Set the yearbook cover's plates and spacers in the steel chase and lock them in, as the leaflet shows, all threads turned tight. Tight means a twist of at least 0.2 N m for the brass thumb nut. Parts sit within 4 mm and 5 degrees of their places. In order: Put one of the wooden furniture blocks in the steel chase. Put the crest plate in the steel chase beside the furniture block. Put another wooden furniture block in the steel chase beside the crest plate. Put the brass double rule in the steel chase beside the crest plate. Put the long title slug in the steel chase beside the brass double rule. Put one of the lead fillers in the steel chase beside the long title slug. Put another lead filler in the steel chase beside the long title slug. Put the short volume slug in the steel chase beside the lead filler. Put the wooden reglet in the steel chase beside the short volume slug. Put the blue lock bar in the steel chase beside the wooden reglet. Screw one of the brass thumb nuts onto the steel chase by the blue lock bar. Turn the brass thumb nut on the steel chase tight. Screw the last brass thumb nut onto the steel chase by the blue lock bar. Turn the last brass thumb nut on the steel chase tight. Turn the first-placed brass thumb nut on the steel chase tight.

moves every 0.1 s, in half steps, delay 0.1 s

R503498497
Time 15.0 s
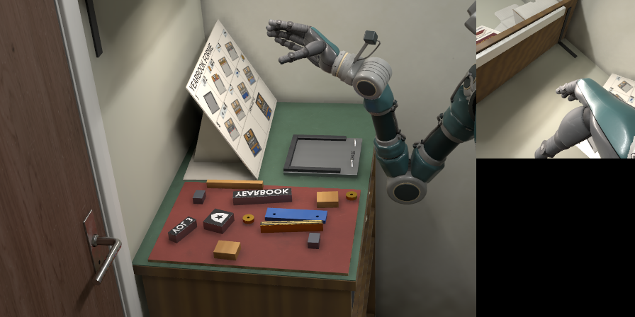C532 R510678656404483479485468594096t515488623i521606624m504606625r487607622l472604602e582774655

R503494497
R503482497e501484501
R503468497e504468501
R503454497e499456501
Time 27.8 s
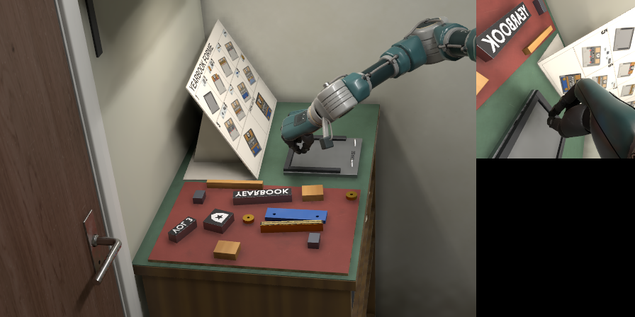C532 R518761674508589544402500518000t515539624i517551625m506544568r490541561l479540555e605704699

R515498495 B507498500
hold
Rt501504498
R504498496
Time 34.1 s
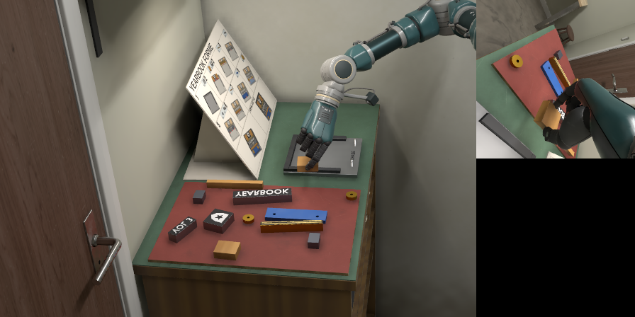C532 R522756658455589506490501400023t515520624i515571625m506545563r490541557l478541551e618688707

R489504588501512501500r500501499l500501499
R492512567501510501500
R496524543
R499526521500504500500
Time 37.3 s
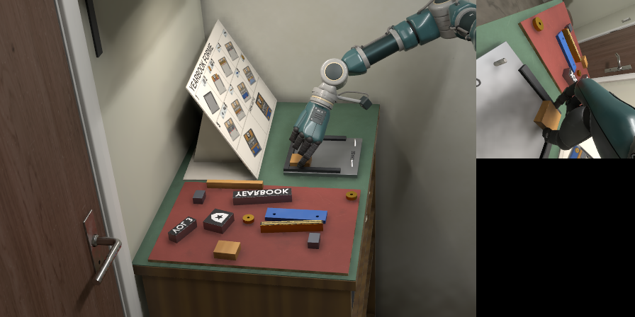C532 R520767674456589509482501402026t515518624i515572625m506545562r490542556l478542551e618691706

R498462496500502500500t500498500i500502500
R491454486500510497500t500495500i500506500m500500502r500500501l500499501
R481456474498520493500t500490500i500511500m500499506r500499502l501497503e484490499
R466472457495534487500t500486500i500515500m500498507r500499506l500499504
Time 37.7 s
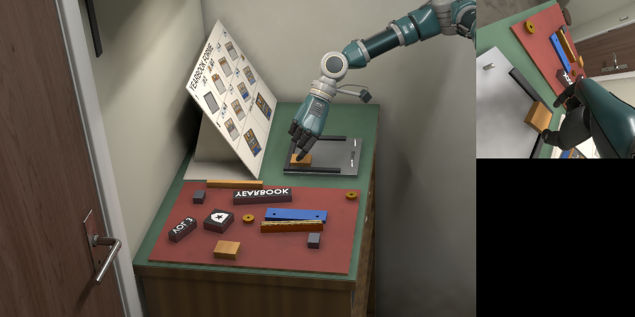C532 R519760673458590511477501403032t515514624i515577625m506545564r490542557l478541551e617689707

R453488445494548483500t500486500i500515500m500499507r500499504l500499503
R446496438491556480500t500492500m500500506l500499505
R441496434487558482500r500500502l501499504
R438496431484562482500l501500504
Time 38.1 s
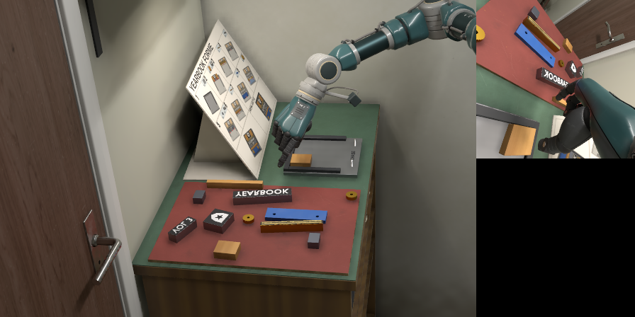C532 R508757662475595518445501416054t515499624i515594626m506543573r490541561l478539557e605693703

R435496428483568484500r500500502
R433496426480572484500r500500502
R431496424477574487500r500500502
R433498426476574491500r500500502
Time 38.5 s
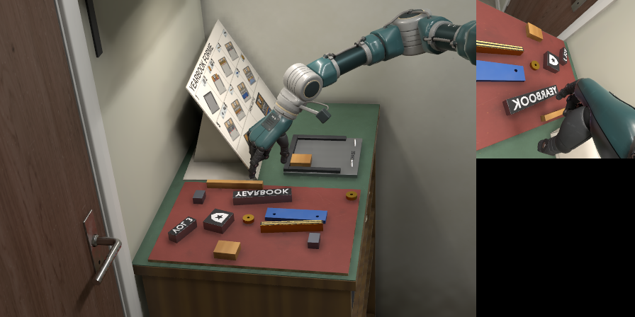C532 R494757646495599512412501452054t515499624i515594626m506543574r490541564l479539560e587700694

R434498427474572495500
R437500427472572498500e433532434
R437500427472572501500e437530430
R443500432476566505500e443526430
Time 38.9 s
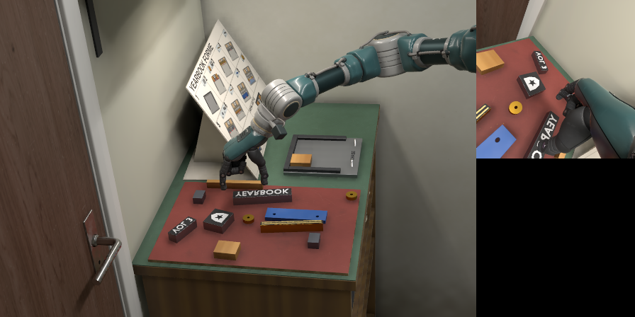C532 R480756630500600493400500504054t515499624i515594626m506543574r490541566l479539560e572707680

R451500441480558506500
R465508456485544505500
R476520470489530503500
R488518483494518503500
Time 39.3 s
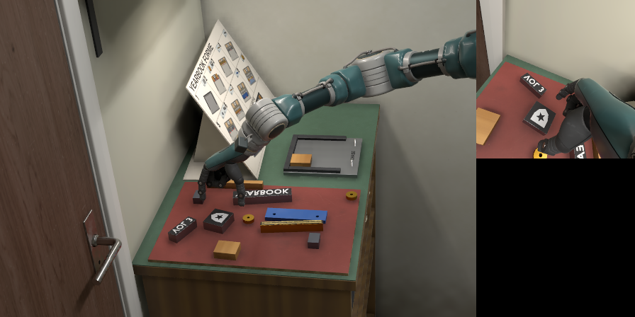C532 R470757618491598481409500541054t515499624i515594626m506543574r490541566l479539560e565712668

R498508493
hold
hold
R503500497
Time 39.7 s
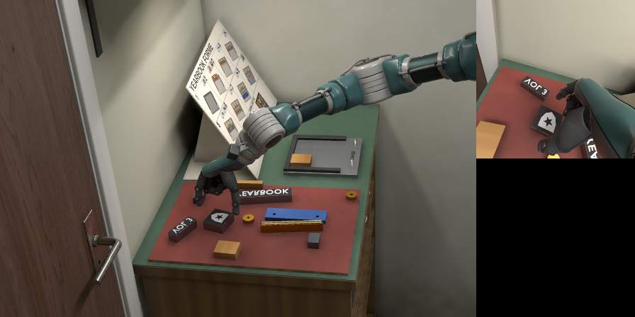C532 R469759617489597480411500545054t515499624i515594626m506543574r490541566l479539560e564712667

hold
hold
R501500499
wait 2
R503500497t500501500
R501506499t500505500i500496500
R503514500t500505500
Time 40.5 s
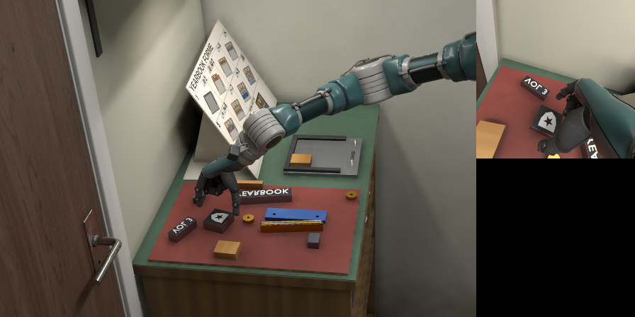C532 R468759617489597480411500545054t515500624i515594626m506543574r490541566l479539560e564713667

R503518500499498501500t500505500i500496500
R501518501t500505500i500496500
R501516501t500505500i500496500
R501516499t500505500i500496500
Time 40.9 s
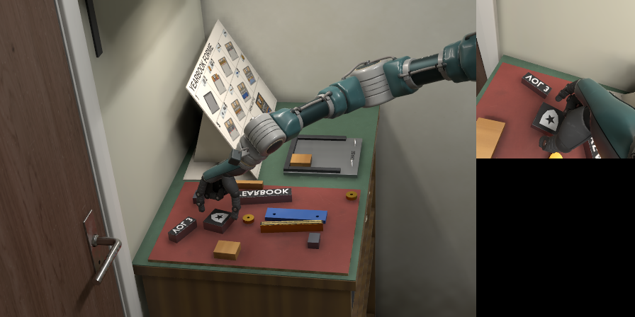C532 R468763618489597479410499544044t515507624i515588626m506543574r490541566l479539560e565715667

R501516496t500504500i500495500
R503516497t500504500
Rt500504500i500495500
Ri500495500
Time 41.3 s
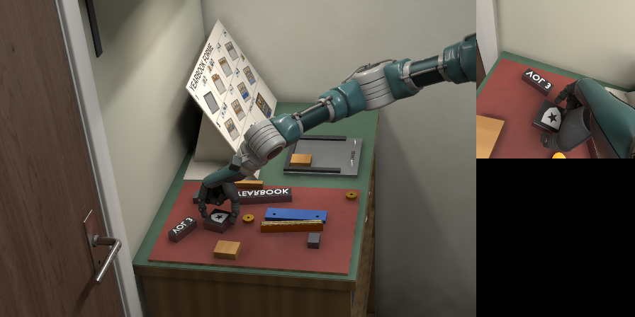C532 R468767617489597479410500544036t515512624i515583626m506543574r490541566l479539560e565716666

R501498499501500501500t500503500i500495500
Rt500503500i500495500
Rt500504500i499500500
Rt500504500i500501500
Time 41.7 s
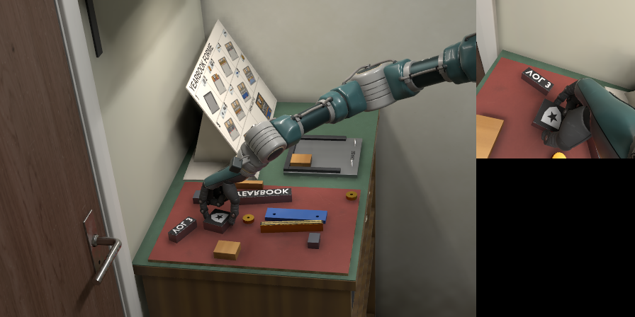C532 R468767617489597479410499544030t515516624i515579626m506543574r490541566l479539560e565716666

Rt501507499i501490499
R501498499t502523495i503473494m500500498r500500498l500500498
Rt503538488i505459486m500500497r500500497
R501496499t504541485i506458483m500500497l501500497
Rt504543484i505457482m500500497r500500497
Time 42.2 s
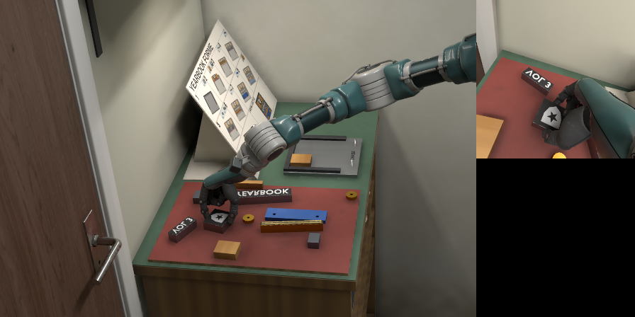C532 R468767617489597479410499544027t514518624i518576626m506543571r490540563l479539557e565716666

Rt505543484m500500497r500500497l501501497
Rm500500497
Rm500500497r499500497l500500498
R501494499m500500497l500500498
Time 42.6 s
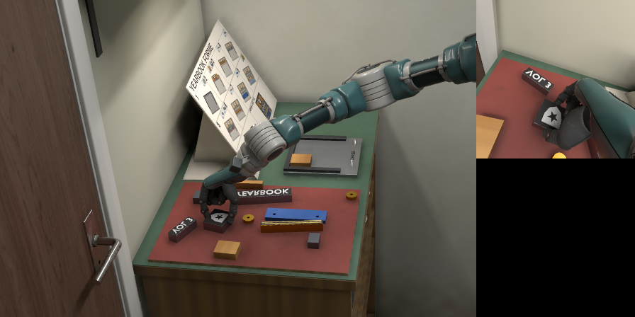C532 R468767617489597479410499544026t514518624i515576625m506543567r490540560l479540554e565716666

R501490499m500500497r500501497l500500498
R501478499
R501460499m500501498l500501498
R509446503500494500500
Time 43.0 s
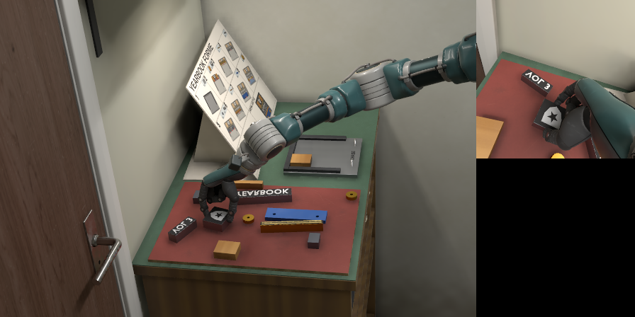C532 R468763618489597479410499544027t514518624i515576625m506544564r490541557l479540552e565715667

R517436511500482500500m500501499r499501499e508468535
R528446520500466500500e521468550
R538468530500452500500e536474558
R549490538500440500500e547478564
